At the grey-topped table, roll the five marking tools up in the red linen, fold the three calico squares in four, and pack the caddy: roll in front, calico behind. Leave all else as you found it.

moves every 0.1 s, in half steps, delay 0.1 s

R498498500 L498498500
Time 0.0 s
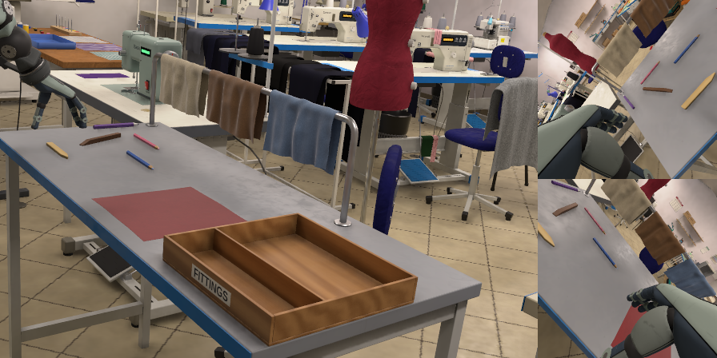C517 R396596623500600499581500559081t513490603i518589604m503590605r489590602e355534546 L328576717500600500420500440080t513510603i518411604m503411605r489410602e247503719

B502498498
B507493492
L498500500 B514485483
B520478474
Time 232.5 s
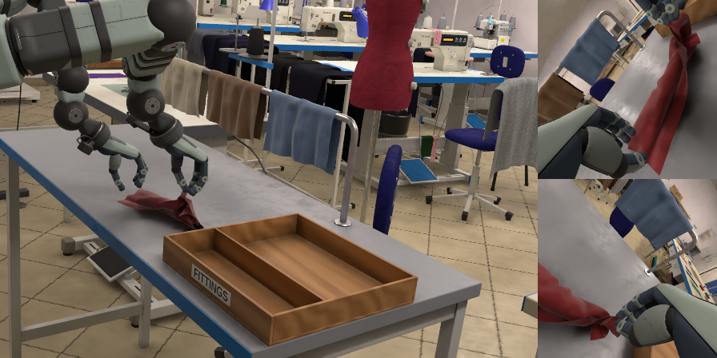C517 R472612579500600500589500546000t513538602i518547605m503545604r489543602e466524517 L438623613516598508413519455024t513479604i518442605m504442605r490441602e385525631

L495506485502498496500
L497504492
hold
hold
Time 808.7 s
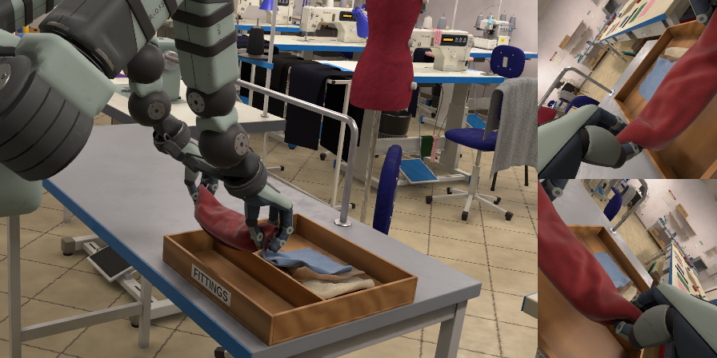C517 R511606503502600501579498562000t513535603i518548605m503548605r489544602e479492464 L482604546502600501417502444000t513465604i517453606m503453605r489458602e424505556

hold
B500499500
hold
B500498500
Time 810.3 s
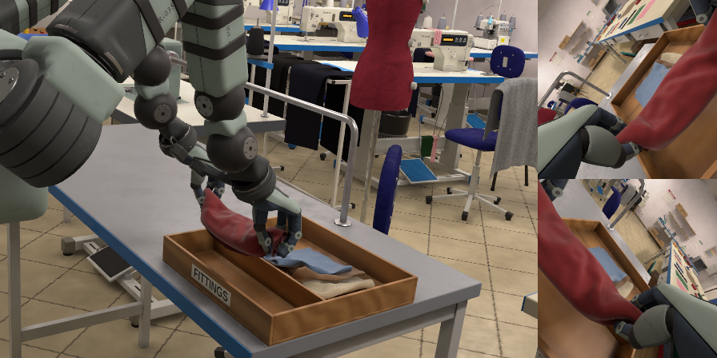C517 R514606499502600501579498562000t513535603i518548605m503548605r489544602e483492460 L486604541502600501417502444000t513465604i517453606m503453605r489458602e427505551

B500495500
B500496500
B500496500
B500496500
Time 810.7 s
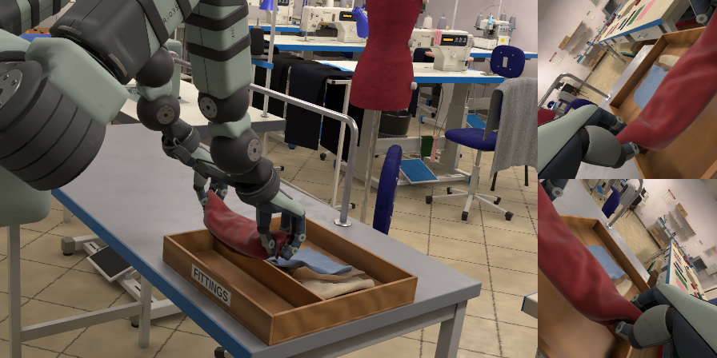C517 R516606497502600501579498562000t513535603i518548605m503548605r489544602e484492458 L487604540502600501417502444000t513465604i517453606m503453605r489458602e429505550

B500496500
B500497500
B500497500
hold
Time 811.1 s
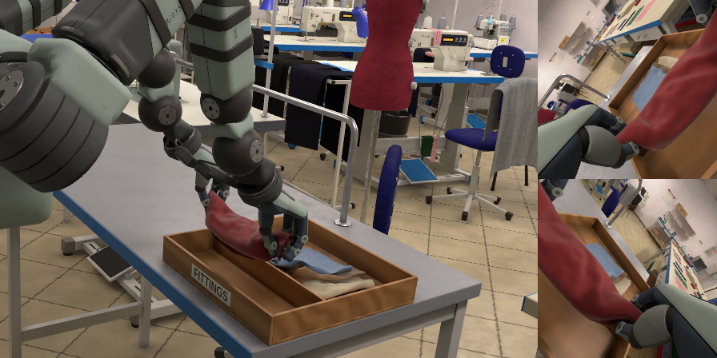C517 R516606496502600501579498562000t513535603i518548605m503548605r489544602e485492457 L488604538502600501417502444000t513465604i517453606m503453605r489458602e429505549

B500499500
hold
hold
hold
hold
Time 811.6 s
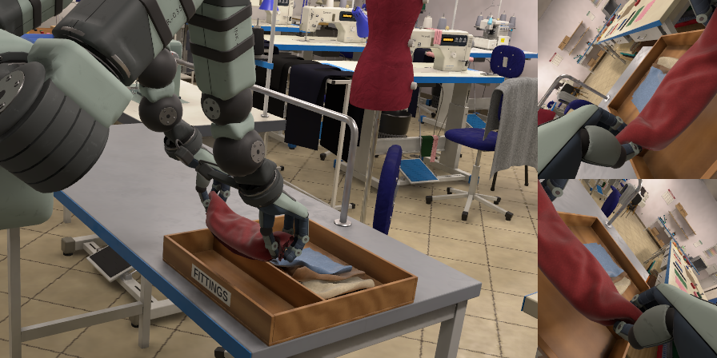C517 R517606496502600501579498562000t513535603i518548605m503548605r489544602e485492457 L488604538502600501417502444000t513465604i517453606m503453605r489458602e430505548

hold
hold
hold
hold
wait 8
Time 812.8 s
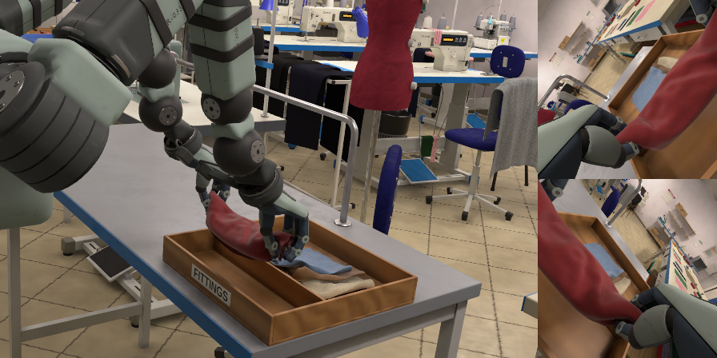C517 R517606496502600501579498562000t513535603i518548605m503548605r489544602e485492457 L488604538502600501417502444000t513465604i517453606m503453605r489458602e430505548

hold
hold
hold
hold
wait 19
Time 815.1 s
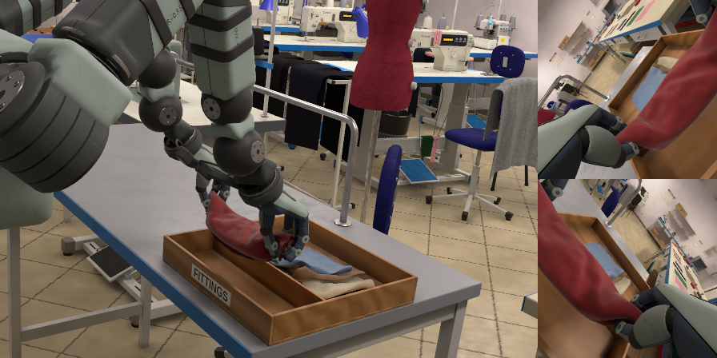C517 R517606496502600501579498562000t513535603i518548605m503548605r489544602e485492457 L488604538502600501417502444000t513465604i517453606m503453605r489458602e430505548

hold
hold
hold
hold
hold
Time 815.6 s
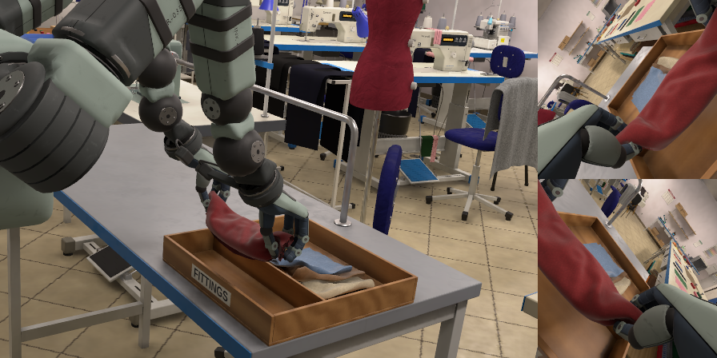C517 R517606496502600501579498562000t513535603i518548605m503548605r489544602e485492457 L488604538502600501417502444000t513465604i517453606m503453605r489458602e430505548

hold
hold
hold
hold
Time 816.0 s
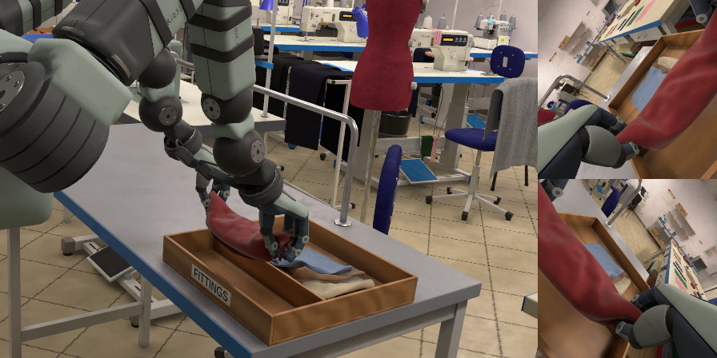C517 R517606496502600501579498562000t513535603i518548605m503548605r489544602e485492457 L488604538502600501417502444000t513465604i517453606m503453605r489458602e430505548

hold
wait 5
R498502498 L498502498
R498504498 L498504498
R498508498 L498508498
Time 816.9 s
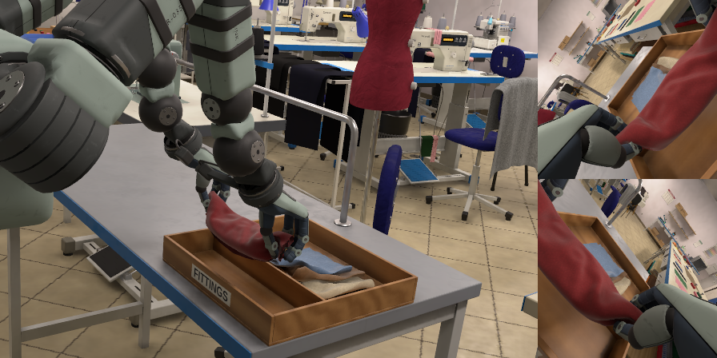C517 R516606496502600501579498562000t513535603i518548605m503548605r489544602e485493457 L488604538502600501417502444000t513465604i517453606m503453605r489458602e430505548

R498510496 L500508498
R498510496 L500510496
R498510496 L498510496
R498510496 L498510496
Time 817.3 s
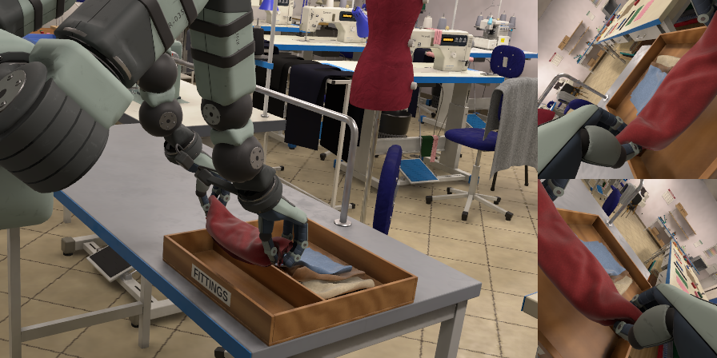C517 R516608495502600501579498562000t513535603i518548605m503548605r489544602e486495458 L488606538502600501417502444000t513465604i517453606m503453605r489458602e431507548

R496510498 L498510498
R496510498 L498510498
R498510498 L498510498
R498510496 L500510496
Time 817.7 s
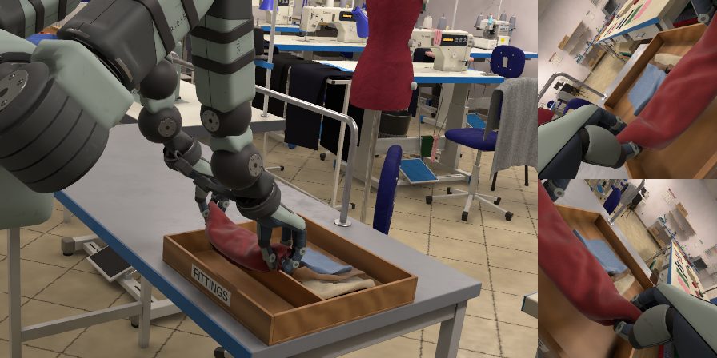C517 R516611495502600501579498562000t513535603i518548605m503548605r489544602e487497460 L488609538502600501417502444000t513465604i517453606m503453605r489458602e433509549

R498510496 L500510496
R498510496 L498508498
R498510498 L498508498
R496510498 L498510498
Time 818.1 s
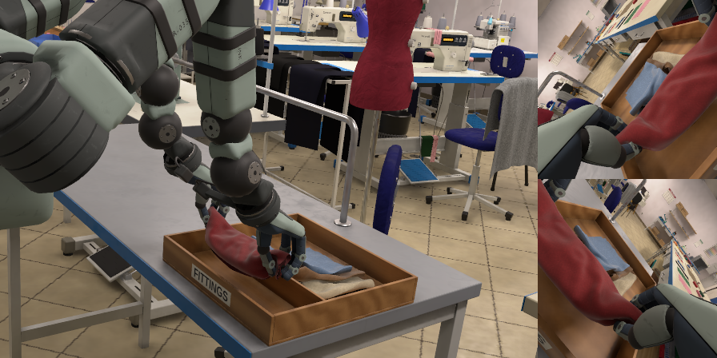C517 R516613494502600501579498562000t513535603i518548605m503548605r489544602e488499461 L488611538502600501417503444000t513465604i517453606m503453605r489458602e434510548

R496510498 L498510498
R498510498 L498510496
R498510498e516512498 L498510496
R498510496e520514496 L498510498
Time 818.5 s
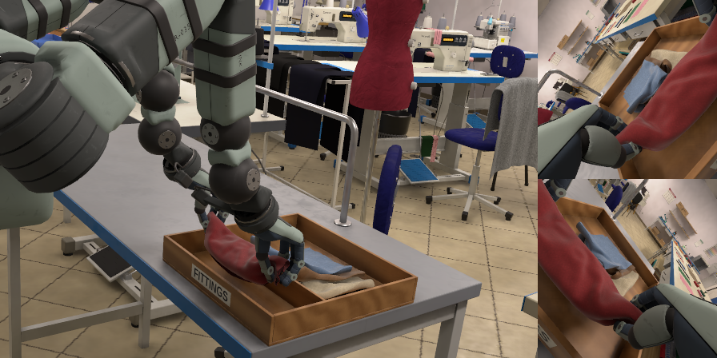C517 R516616494502600501579498562000t513535603i518548605m503548605r489544602e489501461 L488614537502600501417503444000t513465604i517453606m503453605r489458602e435512548

R498510496e518514498 L498510498
R498510498e516514498 L498510498
R496510498e514514497 L498510498
R498510498 L498510498
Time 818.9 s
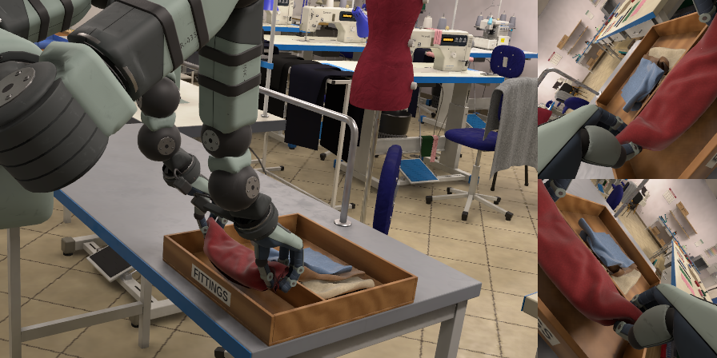C517 R516619494502600501579498562000t513535603i518548605m503548605r489544602e493503461 L488616537502600501417502444000t513465604i517453606m503453605r489458602e436514549

R498510498 L498510498
R496510498 L498510498
R496510498 L498510498
R498510498 L496510498
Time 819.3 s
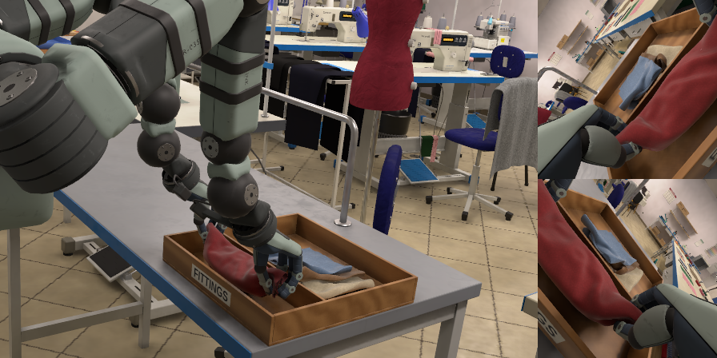C517 R515621494502600501579498562000t513535603i518548605m503548605r489544602e494505462 L488619537502600501417502444000t513465604i517453606m503453605r489458602e437516549

R498510498 L496510498
R498510498 L498510498
R498510498 L498510498
R498510498 L498508498
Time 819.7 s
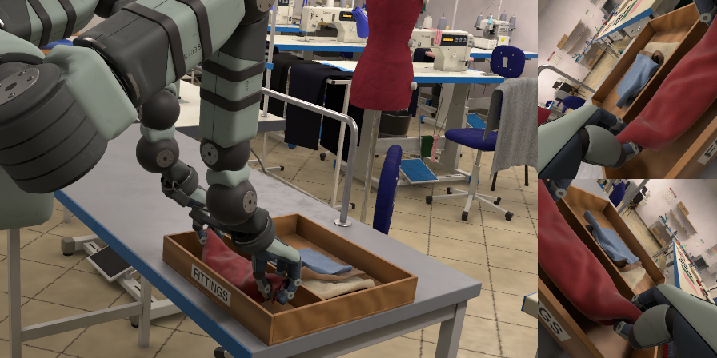C517 R515623494502600501579498562000t513535603i518548605m503548605r489544602e494508463 L488621537502600501417503444000t513465604i517453606m503453605r489458602e438518549

R496510498 L498508498
R496510498 L498510496
R498508498 L498510496
R500508498 L498508498
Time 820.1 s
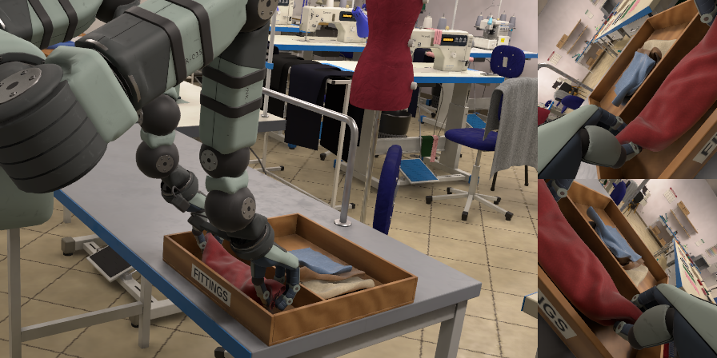C517 R515626493502600501579498562000t513535603i518548605m503548605r489544602e495510464 L488624537502600501417502444000t513465604i517453606m503453605r489458602e439520549

R498506498 L498504500
R498504500 L498504498
hold
R498500498
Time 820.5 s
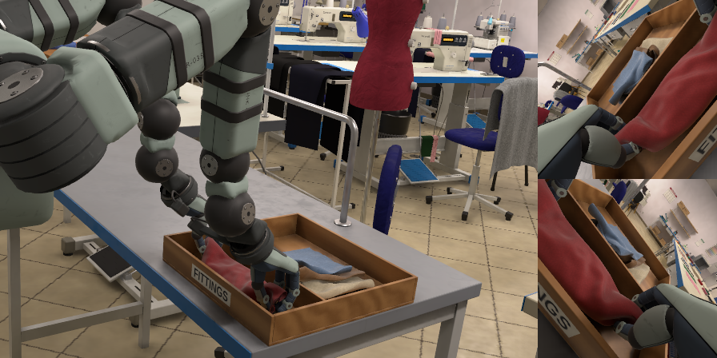C517 R515627494502600501579498562000t513535603i518548605m503548605r489544602e495511464 L488625537502600501417503444000t513465604i517453606m503453605r489458602e440521549

L498498500
hold
hold
hold
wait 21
